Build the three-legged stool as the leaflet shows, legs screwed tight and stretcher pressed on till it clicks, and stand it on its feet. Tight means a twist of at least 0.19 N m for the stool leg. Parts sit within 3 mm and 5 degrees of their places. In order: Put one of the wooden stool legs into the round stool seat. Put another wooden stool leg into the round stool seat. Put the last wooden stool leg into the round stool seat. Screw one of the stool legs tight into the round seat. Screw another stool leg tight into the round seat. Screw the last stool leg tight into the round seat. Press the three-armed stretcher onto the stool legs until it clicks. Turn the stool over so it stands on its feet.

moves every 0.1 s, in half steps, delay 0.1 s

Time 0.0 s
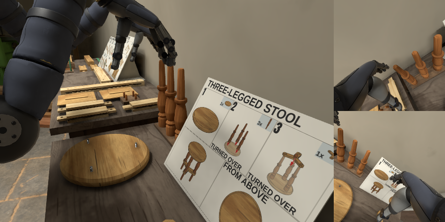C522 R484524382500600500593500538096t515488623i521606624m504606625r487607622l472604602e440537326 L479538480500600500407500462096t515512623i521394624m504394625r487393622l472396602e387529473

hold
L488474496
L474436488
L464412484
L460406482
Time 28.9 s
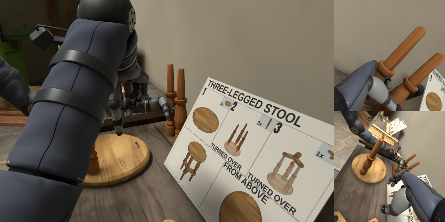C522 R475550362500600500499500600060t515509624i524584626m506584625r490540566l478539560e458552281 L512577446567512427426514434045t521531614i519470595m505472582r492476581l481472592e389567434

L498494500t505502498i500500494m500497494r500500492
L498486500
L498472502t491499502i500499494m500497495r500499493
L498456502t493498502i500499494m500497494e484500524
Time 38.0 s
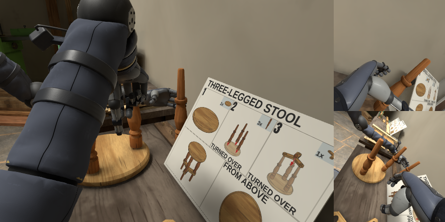C522 R474550362500600500499500600060t515509624i524584626m506584625r490540566l478539560e458552281 L503573448551512415414513451096t541532611i521410625m504409626r488409622l473408608e386564447

L546510426
L546510426
L543510430e533488469
L533508444e525488484
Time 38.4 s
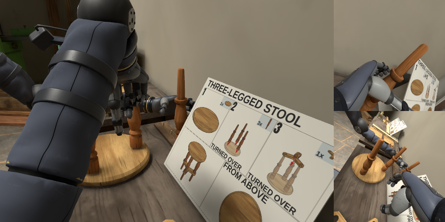C522 R474550362500600500499500600060t515509624i524584626m506584625r490540566l478539560e458552281 L512576432550512414414513451096t541532611i521410625m504409626r488409622l473408608e393563438

L522506465e515490492
L511502483e509494497
Le502498500
L500500500
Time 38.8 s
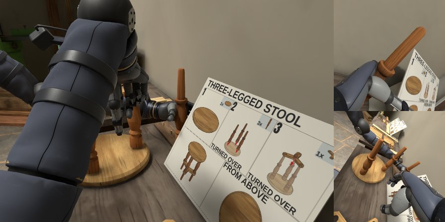C522 R474550362500600500499500600060t515509624i524584626m506584625r490540566l478539560e458552281 L518577424551512415414513451096t541532611i521410625m504409626r488409622l473408608e397561435

hold
Lt504500499i500507500m500506500r500507500l498500500
L500500498t481499502i500517500m500516500r499518500l495507502
Lt478499503i502513502m499512502r497515502l497520504
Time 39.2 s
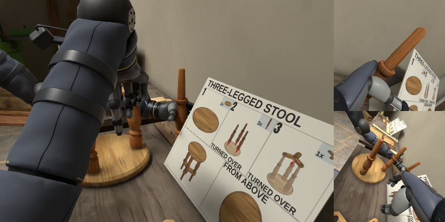C522 R474550362500600500499500600060t515509624i524584626m506584625r490540566l478539560e458552281 L518577424551512415414513451096t541532611i521411625m504410626r488410622l473408608e397561435

Lt478499502i501521497m500520495r499520497l498520504
Li501520496m501520494r501520495l501519501
L498500502t496500500i499520495m501519493r502519494l505518499
Li498519492m501518491r502518492l506517497
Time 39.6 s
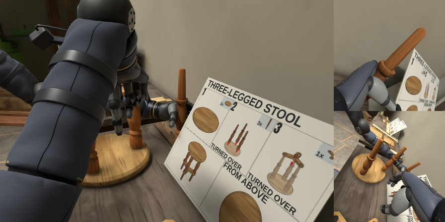C522 R474550362500600500499500600060t515509624i524584626m506584625r490540566l478539560e458552281 L518577423551512415414513451082t518531614i523435624m504433622r486434620l470432613e397561435

Li498518491m501517489r502517490l507517496
Li498517490m501516489r502516489l506514495
Li498515488m500514487r502514488l505512494
Li498510490m500513486r502513487l504509495
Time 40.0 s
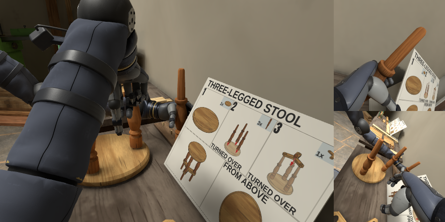C522 R474550362500600500499500600060t515509624i524584626m506584625r490540566l478539560e458552281 L517577424551512415414513451060t517531614i521458614m505455611r489456609l477453609e397561435

Li499506492m500511486r502512486l504509494
Lt500501499i500503493m500510485r502510486l505509492
Li500502494m500506487r501509485l505508493
Lt499501499i500502494m500503490r501506487l505505494
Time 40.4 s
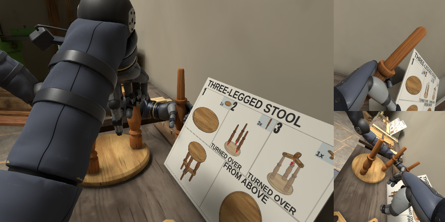C522 R474550362500600500499500600060t515509624i524584626m506584625r490540566l478539560e458552281 L518577424551512415414513451047t517531614i519468602m505470594r491471593l481465602e397561435

Lt496500499i500502493m500500492r500503490l503502495
Lt491499500i500501494m500499494r500500492l502501497
L500498502
Lt492498500i500500494m500498494r500499493
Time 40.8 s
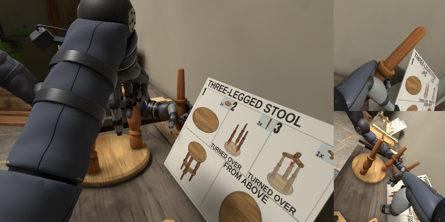C522 R474550362500600500499500600060t515509624i524584626m506584625r490540566l478539560e458552281 L518577424550512414414513451045t514532613i519471594m505472581r492476581l482469596e397561435

Lt491498499i500500494m500497494r500499492l503500498
Lt491498499i500500494r500500492
Lt492498499i500499494m500497495l503501497
L498500500t497500500i500499495m500498494
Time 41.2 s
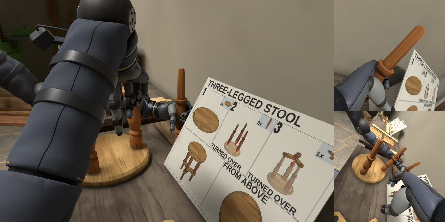C522 R475550362500600500499500600060t515509624i524584626m506584625r490540566l478539560e458552281 L518577424551512415414513451044t503529613i519471587m505470577r492475579l482469595e397561435

L498500500502500500500t499500499i500499495l502501498
hold
L500494502
L500486502
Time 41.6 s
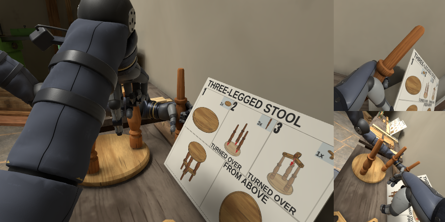C522 R475550362500600500499500600060t515509624i524584626m506584625r490540566l478539560e458552281 L517577424551512415414514451043t500528613i519469581m505469577r492475578l481470594e397561435

L500470502
L497452504
L485450520
L464464547
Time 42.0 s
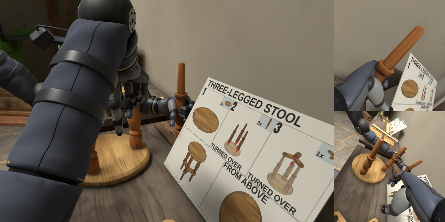C522 R475550362500600500499500600060t515509624i524584626m506584625r490540566l478539560e458552281 L517571424551512415414513451044t500528612i519469580m505469577r492475578l481470593e395561438

L447476569e447506557
L438480577e443504556
L430480574500500498500e436506551
L425478566e430506546
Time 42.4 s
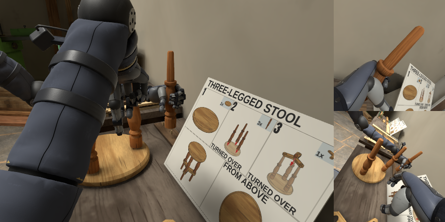C522 R475550362500600500499500600060t515509624i524584626m506584625r490540566l478539560e458552281 L507565437551513415414513451044t500528612i519469580m505469577r492475578l481470593e385563449

L418478550
L408480533
L403486510
L403490487500500498500
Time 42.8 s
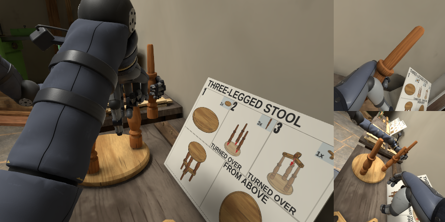C522 R475550362500600500499500600060t515509624i524584626m506584625r490540566l478539560e458552281 L490560449551512415414514450044t500528612i519469580m505469577r492475578l481470593e367564458

L404494465
L408498452e401506497
L412504440e406502490
L417506435500502498500e412500481
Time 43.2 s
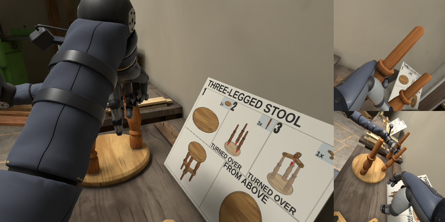C522 R474550362500600500499500600060t515509624i524584626m506584625r490540566l478539560e458552281 L469559443552512415415515450044t500528612i519469580m505469577r492475578l481470593e345566460

L417508433e415498475
L417510433e416498469
L420510439e419496461
L425512448500500498500e424496456
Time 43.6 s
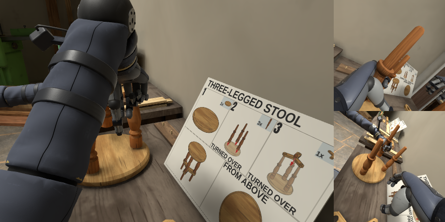C522 R474550362500600500499500600060t515509624i524584626m506584625r490540566l478539560e458552281 L450561429552512415415515450044t500528612i519469580m505469577r492475578l481470593e325566455

L441516463e442500455
L467524481e470506459
L489522492e492508472
Le500506490
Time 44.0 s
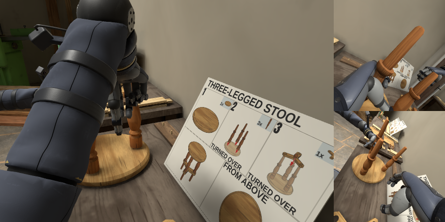C522 R474550362500600500499500600060t515509624i524584626m506584625r490540566l478539560e458552281 L437564421552512416415516450044t500528612i519469580m505469577r492475578l481470593e313566446

hold
hold
hold
L496506499
